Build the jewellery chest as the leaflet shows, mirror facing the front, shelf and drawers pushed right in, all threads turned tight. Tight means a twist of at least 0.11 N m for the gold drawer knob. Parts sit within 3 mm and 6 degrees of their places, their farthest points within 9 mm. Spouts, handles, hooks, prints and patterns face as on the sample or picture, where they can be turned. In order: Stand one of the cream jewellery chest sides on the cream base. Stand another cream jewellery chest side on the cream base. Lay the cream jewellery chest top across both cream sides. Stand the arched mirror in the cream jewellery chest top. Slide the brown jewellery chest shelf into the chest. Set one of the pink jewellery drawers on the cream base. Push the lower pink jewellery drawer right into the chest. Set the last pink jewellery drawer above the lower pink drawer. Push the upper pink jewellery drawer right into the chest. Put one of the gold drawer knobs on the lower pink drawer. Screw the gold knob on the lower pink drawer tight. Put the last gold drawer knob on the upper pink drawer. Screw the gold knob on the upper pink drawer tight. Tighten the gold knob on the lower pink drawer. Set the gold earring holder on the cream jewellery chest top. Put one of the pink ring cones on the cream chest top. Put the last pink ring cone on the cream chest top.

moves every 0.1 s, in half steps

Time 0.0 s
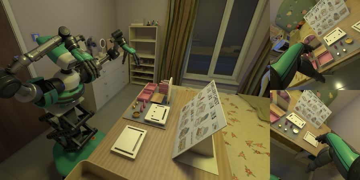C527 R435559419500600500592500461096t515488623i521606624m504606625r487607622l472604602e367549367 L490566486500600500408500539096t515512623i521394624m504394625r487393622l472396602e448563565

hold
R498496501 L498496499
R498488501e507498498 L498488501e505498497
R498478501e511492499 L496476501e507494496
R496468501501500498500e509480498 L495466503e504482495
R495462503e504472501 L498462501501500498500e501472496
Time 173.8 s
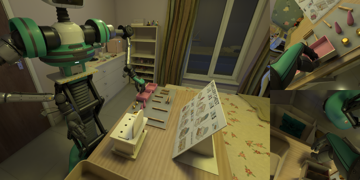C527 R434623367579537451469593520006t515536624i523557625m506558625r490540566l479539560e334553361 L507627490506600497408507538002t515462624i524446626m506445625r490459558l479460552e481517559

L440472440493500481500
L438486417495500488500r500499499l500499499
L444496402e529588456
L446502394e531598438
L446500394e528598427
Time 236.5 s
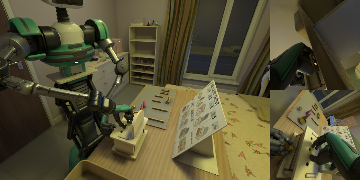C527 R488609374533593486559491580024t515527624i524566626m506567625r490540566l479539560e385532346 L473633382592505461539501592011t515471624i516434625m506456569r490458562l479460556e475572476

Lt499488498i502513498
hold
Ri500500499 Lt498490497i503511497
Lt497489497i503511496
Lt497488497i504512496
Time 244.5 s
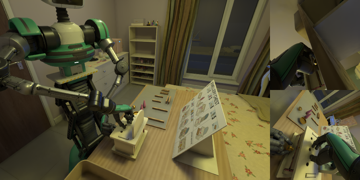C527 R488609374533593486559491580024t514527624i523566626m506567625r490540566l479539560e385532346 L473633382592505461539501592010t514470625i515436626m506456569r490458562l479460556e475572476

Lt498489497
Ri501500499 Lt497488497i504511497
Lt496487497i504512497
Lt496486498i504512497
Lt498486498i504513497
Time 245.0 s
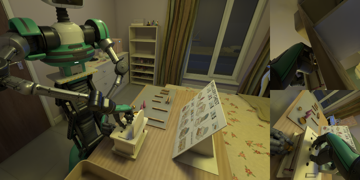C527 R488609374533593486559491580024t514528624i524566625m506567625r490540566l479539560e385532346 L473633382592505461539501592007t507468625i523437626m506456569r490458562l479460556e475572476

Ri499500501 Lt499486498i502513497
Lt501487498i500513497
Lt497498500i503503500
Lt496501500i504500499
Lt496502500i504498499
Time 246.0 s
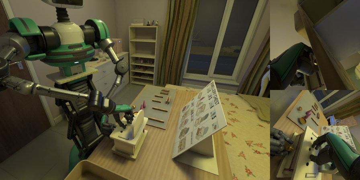C527 R488609374533593486559491580024t514528624i524566625m506567625r490540566l479539560e385532346 L473633382592505461539501592015t511474625i519432626m506456569r490458562l479460556e475572476

Lt504493499i497507499
Lt502488498i500512498
Ri499500501 Lt499488498i501512498
Lt498489498
Lt498489497i503511497
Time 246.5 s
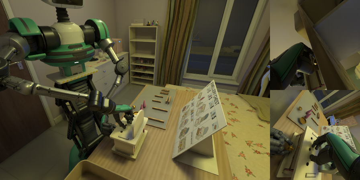C527 R488609374533593486559491580024t515528624i523567626m506567625r490540566l479539560e385532346 L473633382592505461539501592010t514470625i516435626m506456569r490458562l479460556e475572476

Ri500499500 L502500499t497489497i504512497
Lt496488497i504512497
Rt505496501 Lt496487498i504513497
Lt497486498i503513497
Lt499486498i503513497
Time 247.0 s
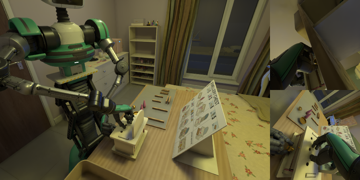C527 R488609374533593486559491580024t515528624i524566626m506567625r490540566l479539560e385532346 L473633382592505461539501592006t506467625i523437626m506456569r490458562l479460556e475572476

Lt501487498i501513497
Lt497498500i503504499
Lt497500500i503501499
Lt496502500i504499499
Lt498503500i502497500
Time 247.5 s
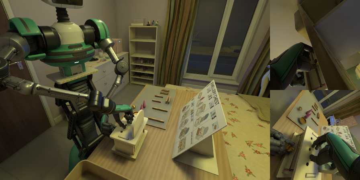C527 R488609374533593486559491580024t515528624i524566626m506567625r490540566l479539560e385532346 L474632382592505461539501592004t499466625i529440625m506456569r490458562l479460556e475572476

Ri501499499 Lt504506500i497494500
Lt511508500i491492501
Lt514507500i487492501
Ri500501501 Lt511502500i490498500
Ri499501501 Lt506496499i495504499
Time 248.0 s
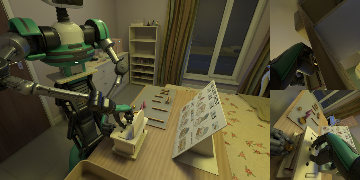C527 R488609374533593486559491580024t515527624i524566625m506567625r490540566l479539560e385532346 L473633382592505461539501592015t514474625i516432626m506456569r490458562l479460556e475572476

Lt502490498i499510498
Lt502487497i501513497
Lt499489498
Lt498489498i502511498
Lt497489497i503511497
Lt496488497i504512497
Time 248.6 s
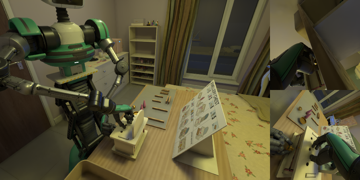C527 R488609374533593486559491580024t515527624i523566626m506567625r490540566l479539560e385532346 L473633382592505461539501592010t513470625i516435626m506456569r490458562l479460556e475572476

Li505512497
Lt497487498i505513497
Lt498486498i503513497
Lt499486498i501513496
Ri501501500 Lt501487498i500513496
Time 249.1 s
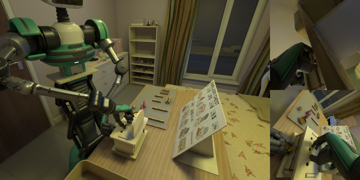C527 R488609374533593486559491580024t515527624i523566626m506567625r490540566l479539560e385532346 L473633382592505461539501592005t505467624i525438626m506456569r490458562l479460556e475572476

Lt497499500i503502499
Lt495502500i504499500
Lt496503500i503498500
Lt501505500i499495500
Lt509507500i494492500
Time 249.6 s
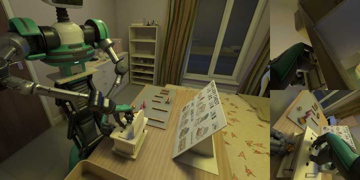C527 R488609374533593486559491580024t515527624i524566625m506567625r490540566l479539560e385532346 L474632382592505461539501592005t499468624i529440625m506456569r490458562l479460556e475572476

Rt504497501 Lt514507500i489491500
Ri499500500 Lt513505500i488495500
R498516499 Lt508499500i492502500
Lt504492499i498508499
Lt502487498i501513498
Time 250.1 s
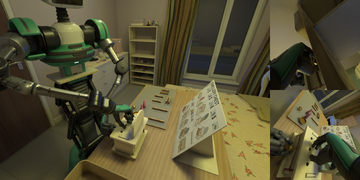C527 R488609374533593486559491580024t514528624i523567625m506567625r490540566l479539560e385532346 L473633382592505461539501592012t515472624i515434625m506456569r490458562l479460556e475572476

Lt499489498i502512498
Lt498489497
Lt497489497i502511497
Lt496488497i503512497
Lt496488497i504512496
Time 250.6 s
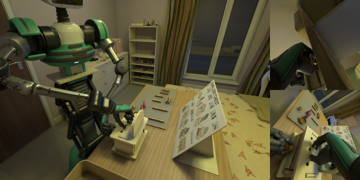C527 R488609374533593486559491580024t514528624i523567625m506567625r490540566l479539560e386532346 L473633382592505461539501592010t512470624i517435626m506456569r490458562l479460556e475572476

Lt497487498i505513497
Lt498486498i504513497
Lt499486498i502513497
Lt501486498i500513496
Lt497498500i502503499
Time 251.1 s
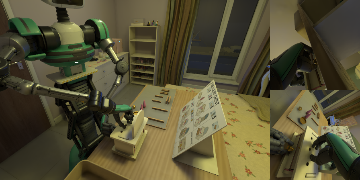C527 R488609374533593486559491580024t514528624i523567625m506567625r490540566l479539560e386532346 L473633382592505461539501592003t503465624i527439626m506456569r490458562l479460556e475572476

Rt505496501 Lt496501500i503500499
Lt496502500i504499500
Lt500503500i502497500
Lt505506500i496493500
Lt512508500i490491500
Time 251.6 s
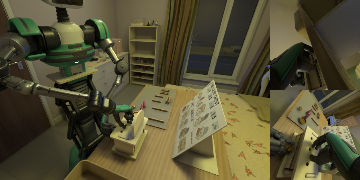C527 R488609374533593486559491580024t515527624i523567625m506567625r490540566l479539560e386532346 L473632382592505461539501592007t501468625i528438625m506456569r490458562l479460556e475572476

Lt514507500i487493501
Lt511502499i491499500
Lt505495499i496506499
Lt502489498i500511498
Lt501487498i501512498
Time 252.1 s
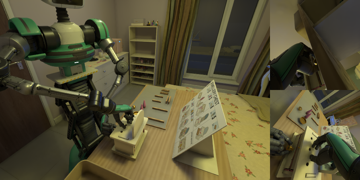C527 R488609374533593486559491580024t515527624i523567625m506567625r490540566l479539560e386532346 L473633382592505461539501592012t515472624i516434625m506456569r490458562l479460556e475572476

Lt498489498
Li502511497
Lt497489498i504512497
Lt496488498
Lt496487497i505512496
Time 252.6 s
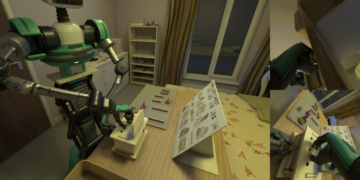C527 R488609374533593486559491580024t515527624i523567625m506567625r490540566l479539560e386532346 L473633382592505461539501592009t513470625i518436626m506456569r490458562l479460556e475572476

Rt505497502 Lt497486497i504513496
Lt498486498i503514497
hold
Lt502487498i499513496
Lt497500500i503501499
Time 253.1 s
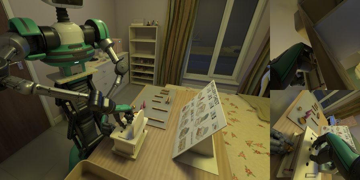C527 R488608374533593486559491580024t515528625i523567625m506567625r490540566l479539560e386532346 L473633382592505461539501592002t503464624i527440626m506456569r490458562l479460556e475572476

Rt505496500 Lt495502500i504499499
Lt497504500i503497500
Rt504496500 Lt503505500i499494500
Lt510507500i493491501
Lt514507500i488491501
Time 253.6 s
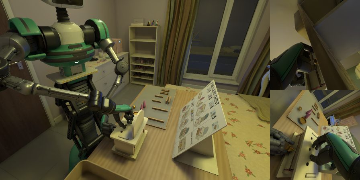C527 R488609374533593486559491580024t515527624i523566625m506567625r490540566l479539560e386532346 L473632382592505461539501592007t501469625i528438625m506456569r490458562l479460556e475572476

Lt512504500i489497500
Ri501500500 Lt507498499i493503499
Lt503491498i498510498
Lt501487498i500513498
Lt499489498i502512498
